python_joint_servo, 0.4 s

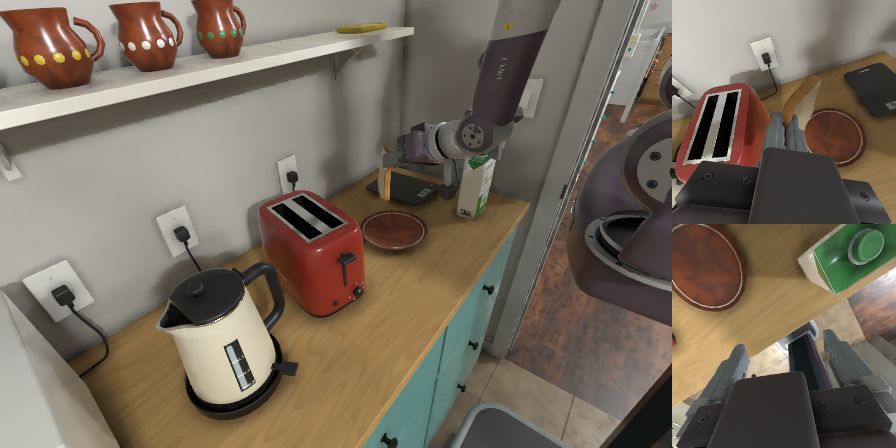R joints -2 17 25 114 0 24 27, 380 -181 237, 0 0 -100, -42 -91 0, 94. L joints -24 9 47 114 16 -51 -26, 489 52 293, 86 -14 -49, -34 -88 -33, 6. Torso joints 935. Camera 130 616 588, 57 -60 -56, -76 -65 -7
right.servo_j([-0.028, 0.294, 0.443, 1.988, -0.003, 0.417, 0.465])
right.gripper.move(0.094)
left.servo_j([-0.418, 0.163, 0.820, 1.985, 0.282, -0.888, -0.445])
left.gripper.move(0.006)
torso.move(0.935)

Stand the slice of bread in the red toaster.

right.servo_j([-0.029, 0.296, 0.443, 1.986, -0.004, 0.418, 0.467])
left.servo_j([-0.221, 0.118, 0.739, 1.959, 0.076, -0.664, -0.208])
left.gripper.move(0.008)
